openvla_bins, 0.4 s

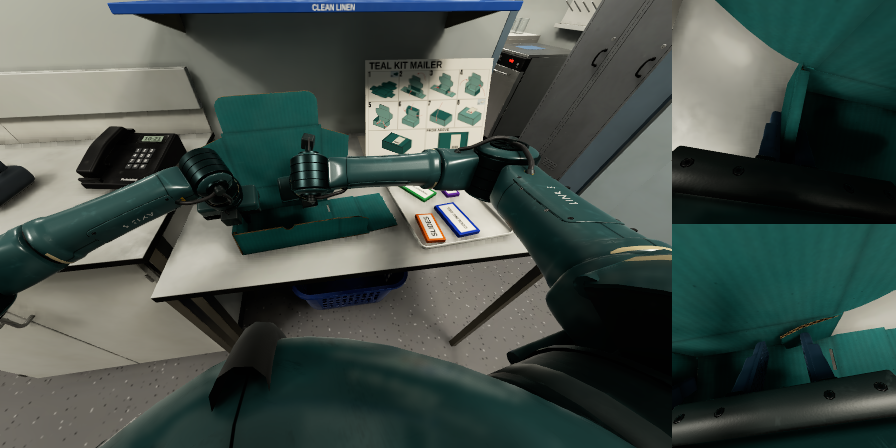R -82 -79 571, -19 0 98, 96 -20 19, 40. L -228 -13 554, -11 33 94, 97 -16 17, 9. Base. Head -17 46. Camera 414, 0 -69 -72

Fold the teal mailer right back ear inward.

156 121 96 92 133 117 92 128 128 128 128 128 128 15 128 128 128 128 128
